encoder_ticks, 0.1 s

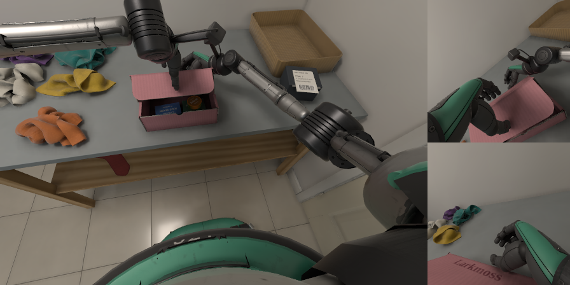R joints 55 17 -45 54 86 -34 16, 685 -15 851, 0 83 -56, 100 0 0, 25, tips 15 27 125, 21 66 125, 4 67 126, -12 67 122, -28 69 109. L joints 99 29 -95 110 46 -79 85, 525 0 972, 14 0 -99, -99 4 -14, 61, tips 15 -9 124, 21 -85 126, 4 -85 125, -12 -85 122, -28 -88 109. Torso joints 249. Base. Camera 122 -15 1284, 49 -12 -86, -20 -98 2
2671,2244,1537,2663,3030,1666,2235,25,15,27,125,21,66,125,4,67,126,-12,67,122,-28,69,109,3178,2378,965,3299,2569,1147,3014,61,15,-9,124,21,-85,126,4,-85,125,-12,-85,122,-28,-88,109,249,0,0,2048

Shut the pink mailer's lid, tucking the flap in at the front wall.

2671,2243,1538,2660,3033,1664,2232,25,15,26,125,21,66,125,4,67,126,-12,67,122,-28,69,109,3178,2378,964,3299,2568,1148,3015,60,15,-10,124,21,-85,126,4,-85,125,-12,-86,122,-28,-88,109,249,0,0,2048
